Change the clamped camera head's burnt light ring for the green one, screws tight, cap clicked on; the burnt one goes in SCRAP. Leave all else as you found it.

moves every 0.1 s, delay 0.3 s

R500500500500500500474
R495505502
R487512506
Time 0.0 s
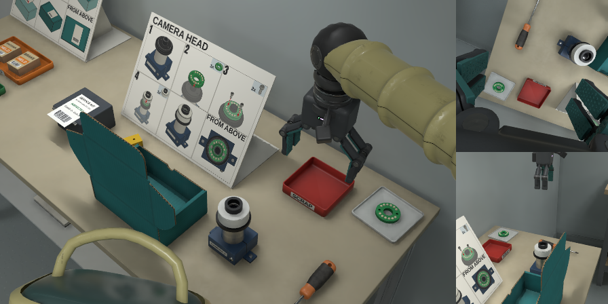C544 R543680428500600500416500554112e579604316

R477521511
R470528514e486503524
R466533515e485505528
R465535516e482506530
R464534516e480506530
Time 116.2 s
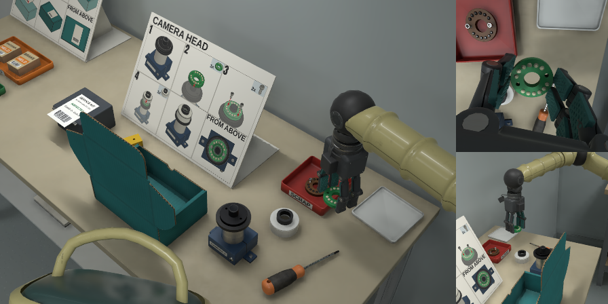C544 R558730456501600500544500410056e613663351

R453478489500506501500e480481508
R451482488499506501500e479482509
R451485488500506500500e478483511
R450488489500506500500e476483511
R450492489500506500500e475485511
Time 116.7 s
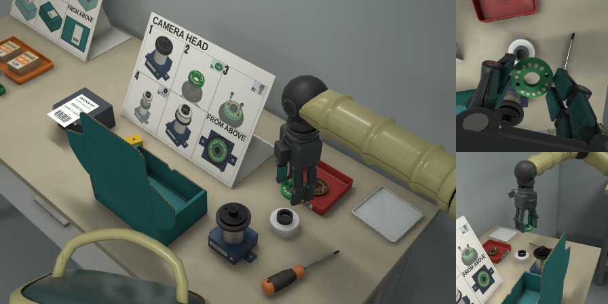C544 R532718450500600500534500406056e602652355

R454494489500506501500e477488511
R464495491500505501500e481490509
R474496493500503501500e486493506
R487498496
R496499499499501500500
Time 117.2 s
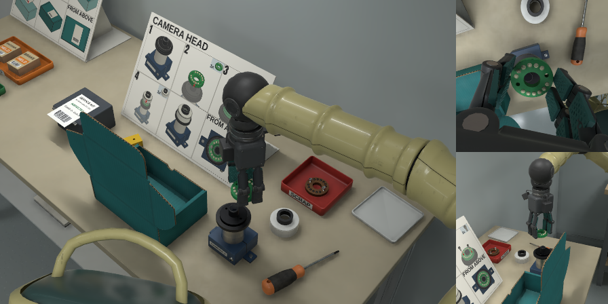C544 R507713444501600500523500403056e590644361

hold
R500500500500500500500
R501502500
R504509501
R507518503
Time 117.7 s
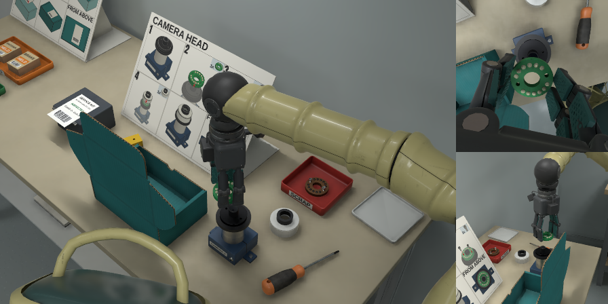C544 R502712443500600499521499402056e588644362

R508524503e508512503
R508523502e508513504
R505518501
R501514500
R499510500
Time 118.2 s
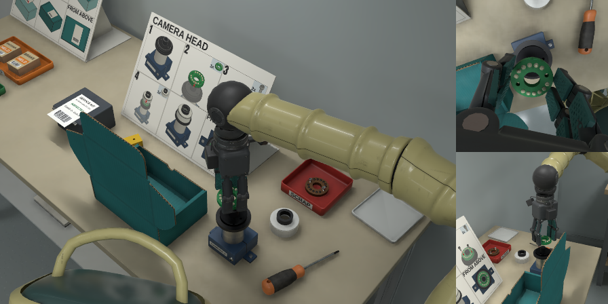C544 R504719443500600499521499402056e590647363

R499507500
R500507500
R500508500
R500509500
R500508500
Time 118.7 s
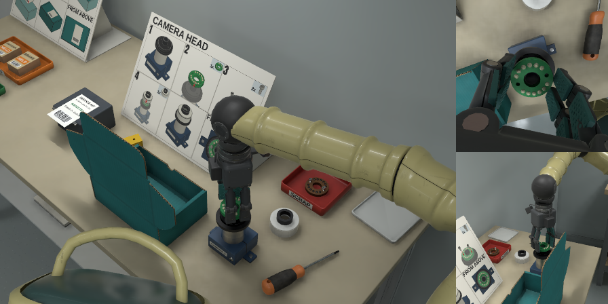C544 R505726444500600500521499402056e591650364

hold
hold
R500503500500500500514
hold
hold
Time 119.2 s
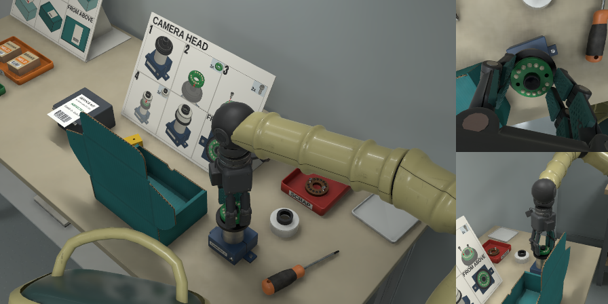C544 R505730444500600500521499402056e591651365

hold
R500493500e502501499
R502484502
R509481510500499500500
R520485520500496500500
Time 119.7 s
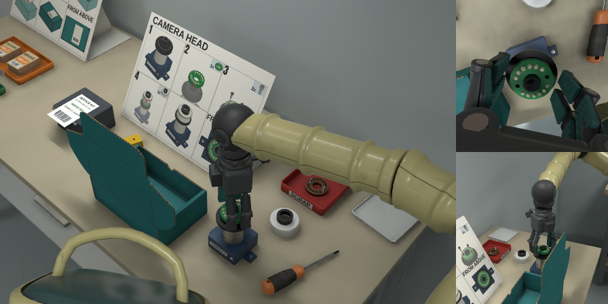C544 R505730444500600499521499402070e592651365

R530491529500495500500e506510502
R536497534500494500500e507515504
R535503534500494500500e505516506
R535509534501494500500e504518508
R534516534501495500500e503520510
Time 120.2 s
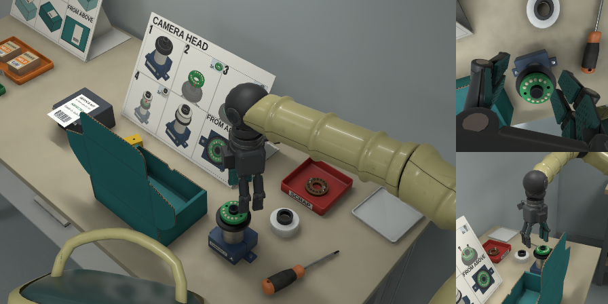C544 R515723453500600499526499404070e593654365

R534522533501495499500e502522511
R532525532501494499500e501523512
R531526531501494499500e499523512
R531526530501495499500e498523512
R530526529501495500500e497523513
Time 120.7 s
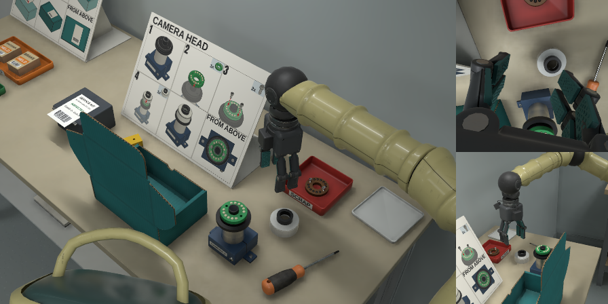C544 R534731471500600499537499407070e595665370

R524523523501496500500e498519510
R514521513e499515507
R505515506501499499500
R500507502
hold
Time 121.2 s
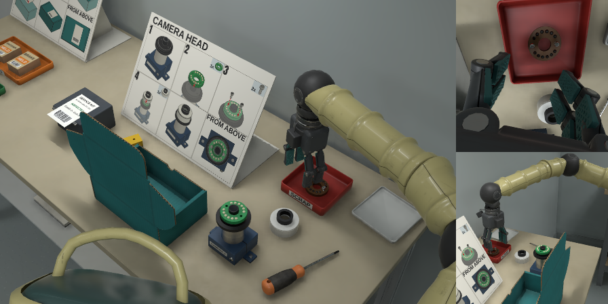C544 R549744485500600499544499410070e594676376

hold
hold
R501506502500500500460
R501511504500500500460
R501514504500500500460
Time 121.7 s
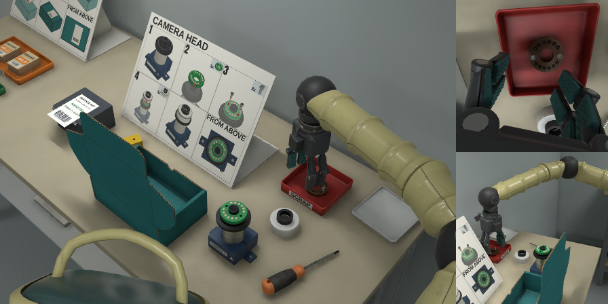C544 R550747486500600500545500411070e594677376

R500512502500500500467
R500510500
R500510500
hold
R500502500
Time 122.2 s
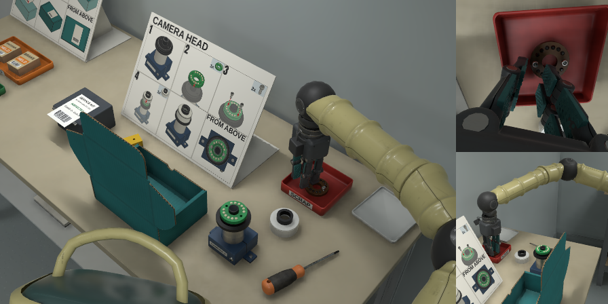C544 R550753488500600500545500411021e593680378

hold
hold
R500500500500500500479
hold
hold
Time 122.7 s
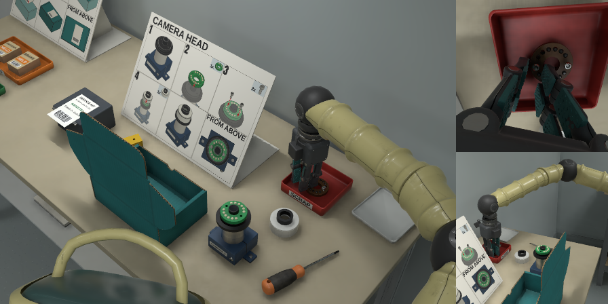C544 R550755488500600500545500411021e593681378

hold
R500499500
R500495500
R500490500e501498499
R500485500e500496499
R498482499500501500500e499492498
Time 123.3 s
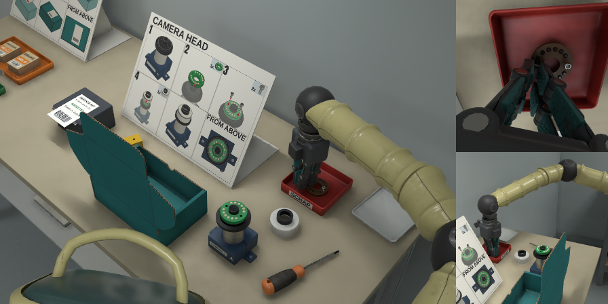C544 R550755488500600500545500411008e593680378

R489476492500507500500e498485497
R478472484500514500500e498478494
R469472477500520500500e497473492
R463475473499524500500e496472491
R461478472499526500500e494473492
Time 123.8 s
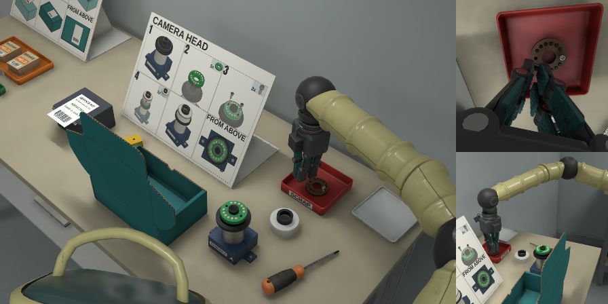C544 R547745486500600500538500408008e593674376

R460478471499526501500e492472492
R460477471499526501500e490471491
R460477471499527500500e488471492
R460479471499527500500e486471492
R459480471499527501500e484470491
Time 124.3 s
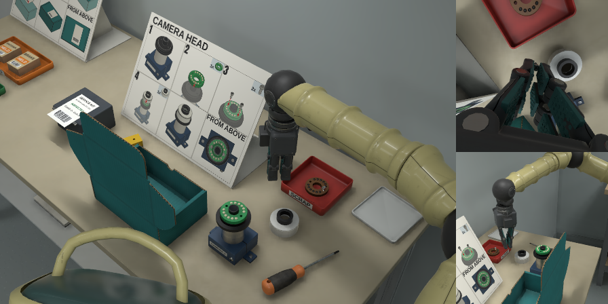C544 R527732471500600500494500400008e589658370

R460484471500526501500e483472492
R461489472500525500500e482474493
R469496478499520500500
R478500484499515501500
R489501492499508501500
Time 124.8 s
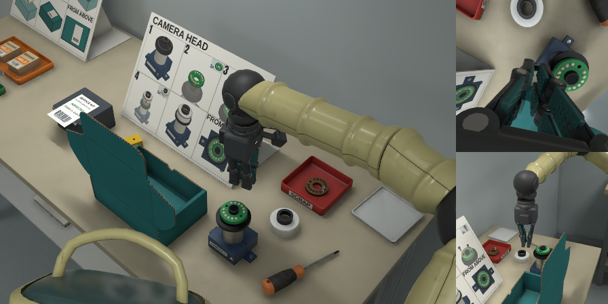C544 R506721456500600500447501415008e581642366

hold
hold
hold
R500506500
R500510500
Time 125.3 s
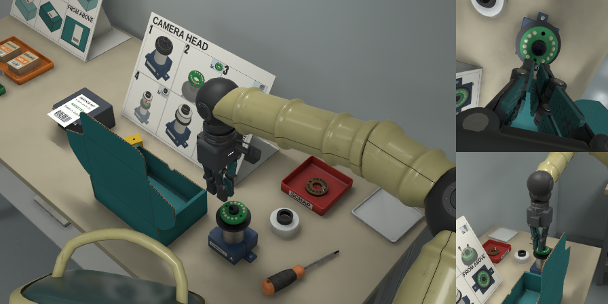C544 R498721450500600499433499426008e577638365

R500510500
R500507500
R500505499e503504501
R500504500
hold
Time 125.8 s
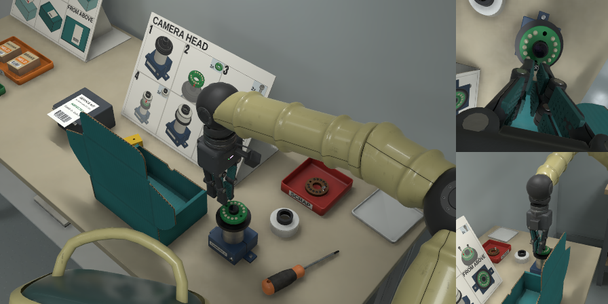C544 R498725450500600499433499426008e577640366

hold
hold
R500502500
R500504500
R500505500
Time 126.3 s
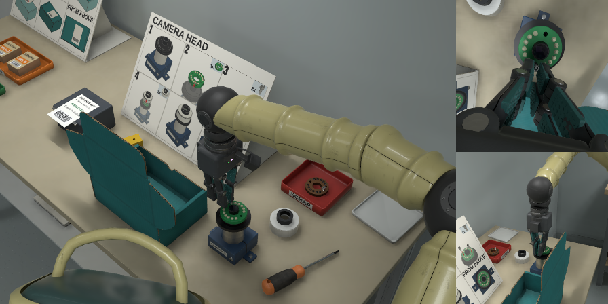C544 R498726450500600499433499426008e578641367

R500504500
hold
R501501500
hold
hold
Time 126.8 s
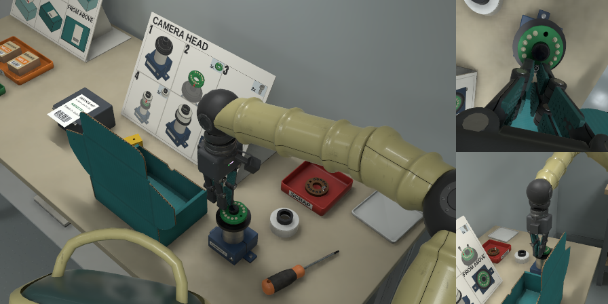C544 R498728450500600499433499426008e578641367

R500500500500500500520
hold
hold
hold
R500499500
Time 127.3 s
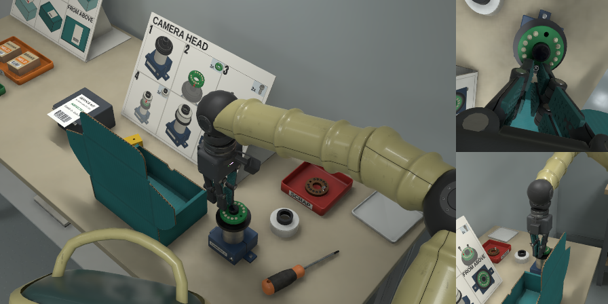C544 R498728450500600500433500426025e578641367

R502491501500501500500
R507482504500504500500
R519481511500512500500e505495493
R533486519500521500500e508498493
R542493524500526500500e508499494
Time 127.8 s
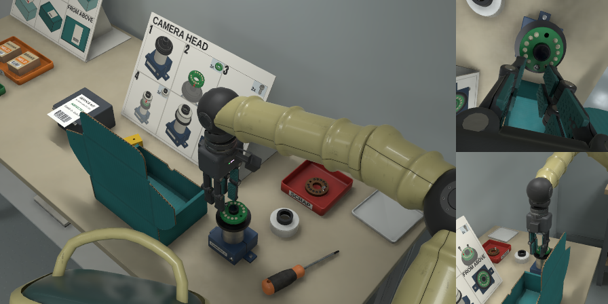C544 R500724451500600500431500428028e578639366

R545496525500527500500e507499495
R544502525500527500500e505502498
R545509526501528500500e505505501
R544517525501527499500e504508504
R543520523500526499500e504511506
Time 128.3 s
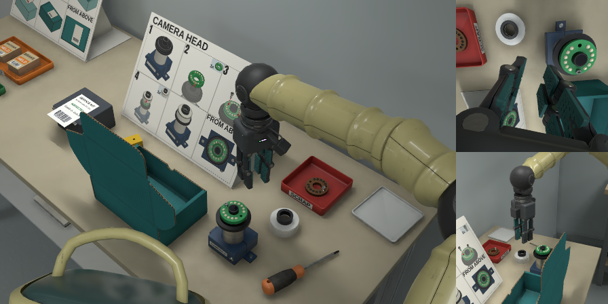C544 R521720463499600499406499465028e581639363

R541523523500526499500e503513508
R541524524501526499500e502514509
R541524524501525499500
R541523523501525500500
R540523522501524500500
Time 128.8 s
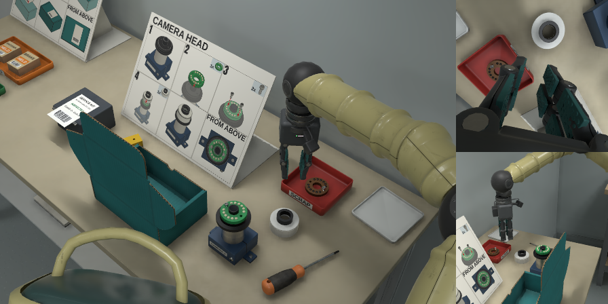C544 R544732476499600499401500515028e584646367

R536523520501522499500e501519512
R524522514501516499500
R512519508501508499500
R504511503
hold
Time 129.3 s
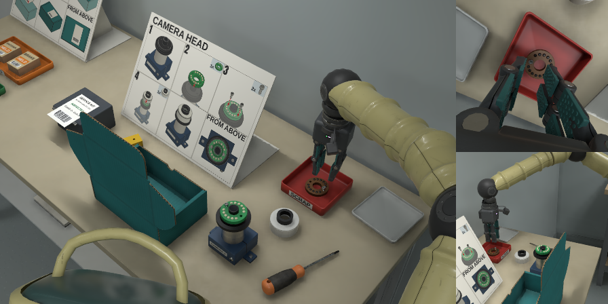C544 R564744486499600500415499553028e584655373

R500500500500500500500
hold
R499500500
hold
hold
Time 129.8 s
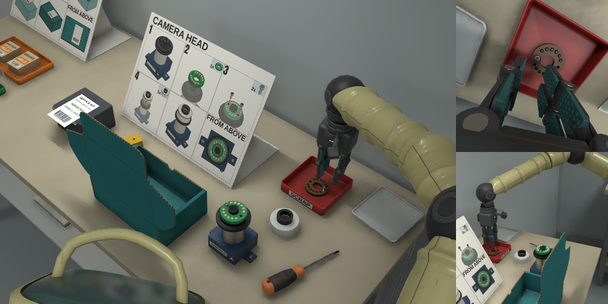C544 R565747487499600500416500555028e584657374

R500499500
R499499500
hold
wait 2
R499506498500500500493
R498511497
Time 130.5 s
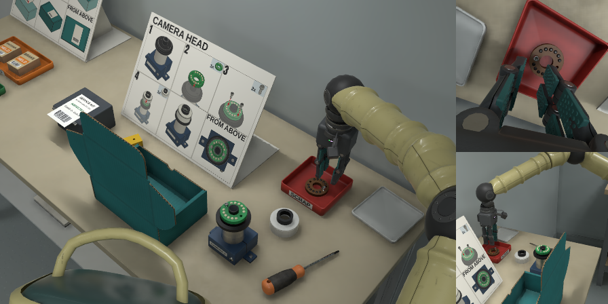C544 R564747487500600500416500555028e584656374

R498513497
R498512498
R499512499
R500510500e503507502
R500506500
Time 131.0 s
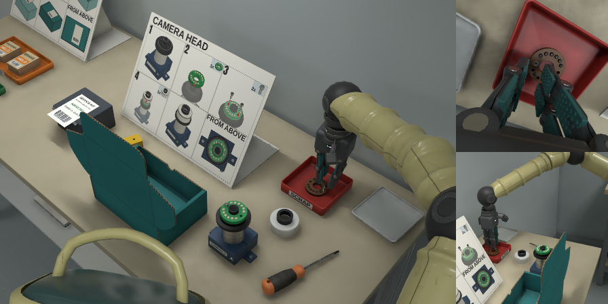C544 R564752486500600500416500555021e584658374

R500502500
hold
hold
hold
hold
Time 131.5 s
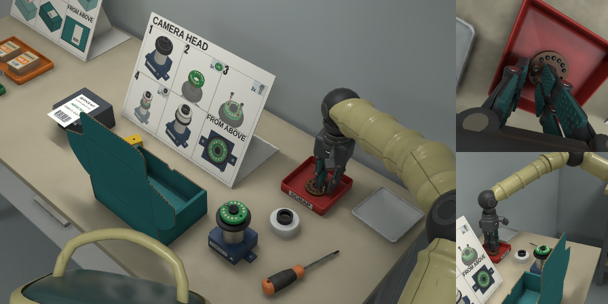C544 R564755486500600500416500555021e585659374

R499500500500500500479
hold
R500500500
hold
hold
hold
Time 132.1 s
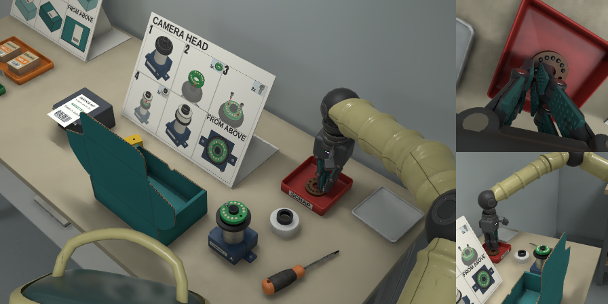C544 R563755486500600500416500555008e585659375

R500497500
R500492500
R500486500
R499482499
R493478494500505500500
R483474483500515500500e495473487
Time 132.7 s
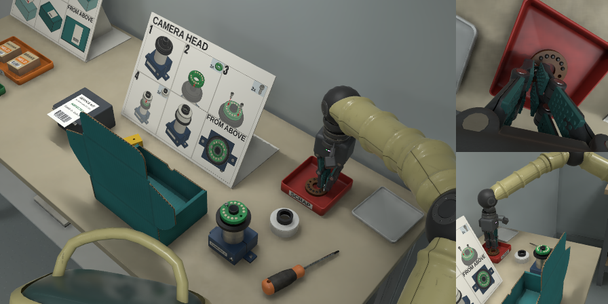C544 R564752486499600500416499555008e585658374

R473472473500523500500e492464482
R467474467500528500500e487458479
R464476465499531500500e483458479
R463478465499532500500e479459478
R463478464499532501500e475459477
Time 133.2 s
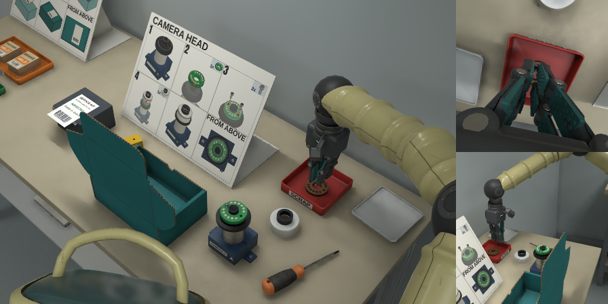C544 R553739476500600501437499578008e581642366

R462478464499532501500e472459476
R463477464500532500500e469460475
R462479464500532500500e465462474
R462482464499532501500e462465474
R462485464499532501500e460467475
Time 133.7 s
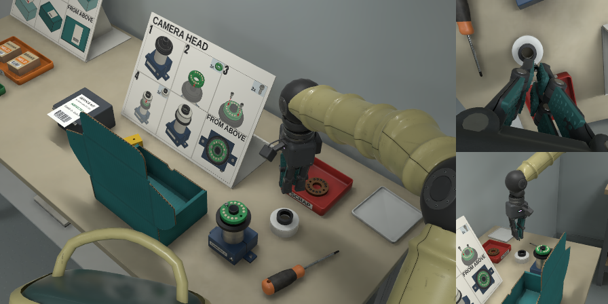C544 R533727457500600501491499600008e567619353

R467491468499529500500e463473478
R475497476500522500500
R485501485500514501500
R493501494
hold
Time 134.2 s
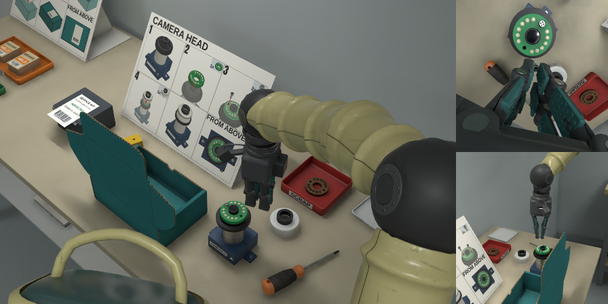C544 R515721440501600501543499590008e547603341

hold
hold
hold
R497505500
R494510500
R495510500
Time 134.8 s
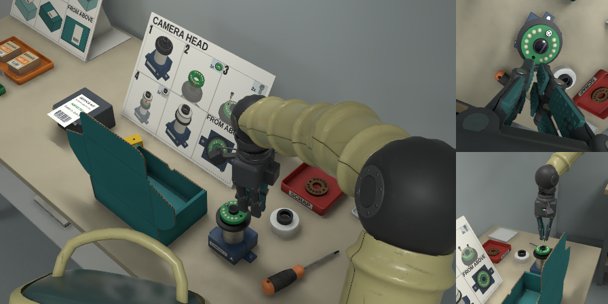C544 R513721438500600501547499588008e545602340

R498507500
R500505500
R500504500
R500502500
hold
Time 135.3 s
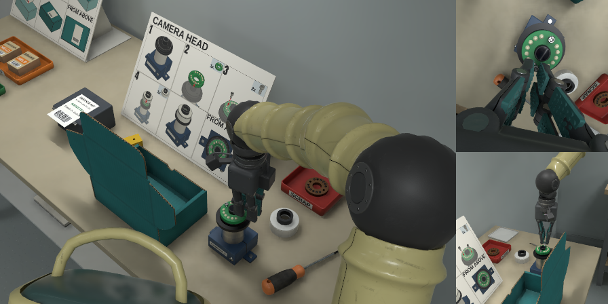C544 R512725438500600501547500588008e543603342

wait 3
R500500500
hold
hold
R500502500
R500504500
R500505500
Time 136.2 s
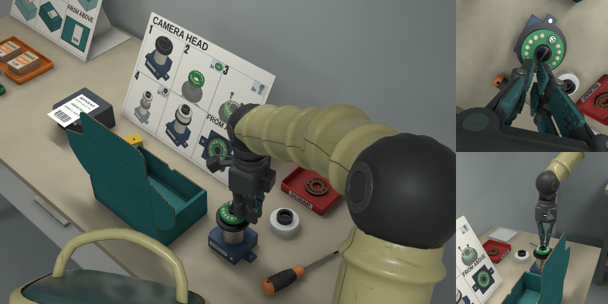C544 R512726438500600501547499588008e543604342

R500505500e503502503
hold
hold
hold
R500500501500500500540
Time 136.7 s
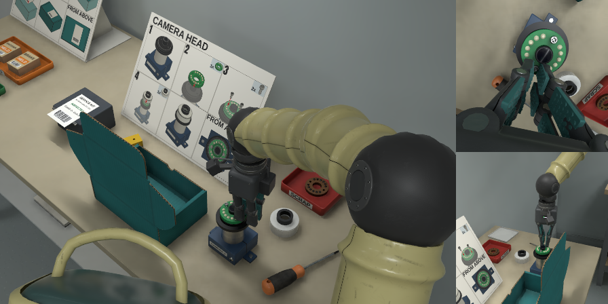C544 R512728438500600501547499588008e544604343

R500500501500500500540
R500500501500500500540
R500500500500500500536
hold
hold
R500495499500498500500
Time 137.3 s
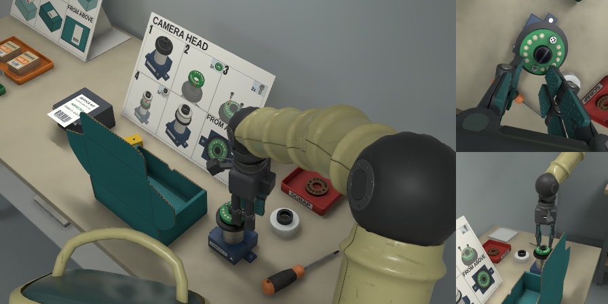C544 R512728438500600500547500588054e544604344

R500486498500493500500
R501483497500481500500
R503487495500465500500e534507496
R504494493499455500500e545514499
R505497492499452500500e545517501
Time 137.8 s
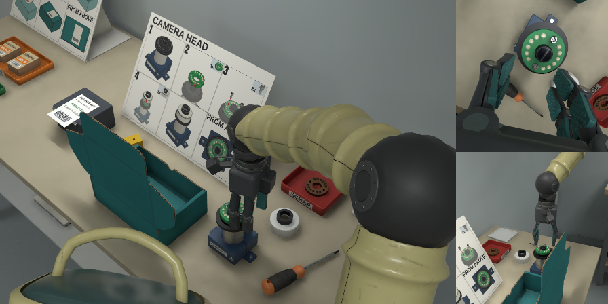C544 R512724438500600501540499592058e547604341

R504498492499452500500e543519502
R503498493500451500500e541520502
R504498493500451500500e539521502
R504497493499452500500e537522503
R503497492499452500500e534524503
